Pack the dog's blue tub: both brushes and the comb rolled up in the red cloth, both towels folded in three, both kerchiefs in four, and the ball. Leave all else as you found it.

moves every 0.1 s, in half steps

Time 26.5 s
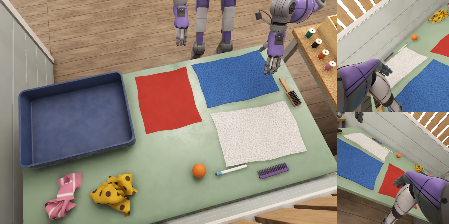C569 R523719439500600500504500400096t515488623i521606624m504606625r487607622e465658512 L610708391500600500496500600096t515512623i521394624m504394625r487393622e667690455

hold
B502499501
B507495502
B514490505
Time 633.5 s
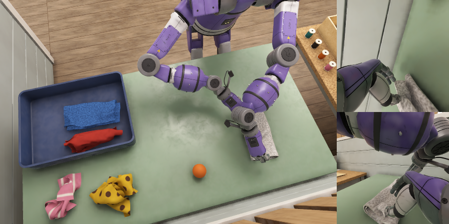C569 R596744347567574498531470410035t515522624i521572625m504572625r488572622e484703384 L604744299561579500497502600036t515479624i521428626m504428625r488428621e619690381

hold
hold
hold
R516496492501492509500 L508494509500490510500
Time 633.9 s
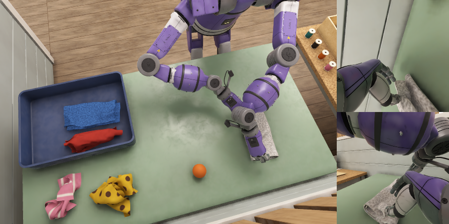C569 R597744347566575499532470410035t515522624i521572625m504572625r488572621e484702384 L604744299561580500496502600036t515479624i521428626m504428625r488428621e619689381

R531492481503484519500 L516488520499480520500
R539490479504482524500 L526488524500476524500
R540492485503482522500 L527494523498478523500
R542496494501482519500 L532496519496480522500
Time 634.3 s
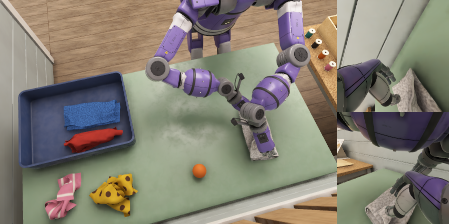C569 R605742344553585509549479415035t515522624i521572625m504572625r488572621e493693372 L609742304545589508479502598036t515479624i521428626m504428625r488428621e630690381

R542500501498484516500 L537500516494482523500
R542506505495486513500e550478466 L542510512495484521500
R539512508492488510500e545490477 L538518510495488513500
R526518506494492506500 L526522506494494509500
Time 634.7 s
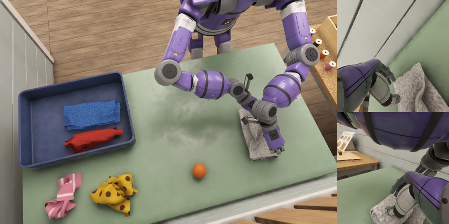C569 R613744345544589511559481421035t515522624i521572625m504572625r488572621e503689365 L616744307532594507469503595036t515479624i521428626m504428625r488428621e642693383

R515522504495496503500 L515524504497496507500
R506524501 L506524501499498503500
R500520500 L500522500
R497516499 L496518501
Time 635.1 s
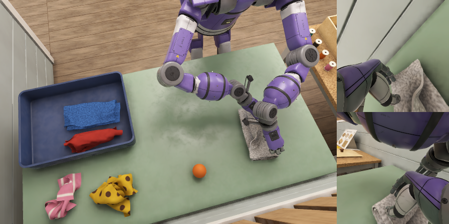C569 R614749345543590510560480422035t515522624i521572625m504572625r488572621e506692365 L617749307530595507468503595036t515479624i521428626m504428625r488428621e644696385

R492514498 L494514499
R486508497 L488508496
R481504496 L481502496
R481502496 L478500496
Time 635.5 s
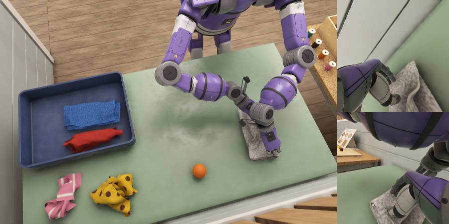C569 R611751345543590509560480422035t515522624i521572625m504572625r488572622e503693366 L614751306530595507468503595036t515479624i521428626m504428625r488428621e641696385

R479500495 L481500496
R478500496 L478500496
R479500497 L478500496
R479500497 L478500496e481490493
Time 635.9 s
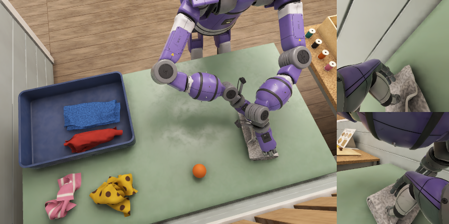C569 R606751344543590509560480422035t515522624i521572625m504572625r488572622e500692368 L610751306530595507468503595036t515479624i521428626m504428625r488428621e636696384

R481500496 L481500496e483486492
R479500495 L481498496e481488493
R481500496 L481500496e482490495
R486500497 L486500497
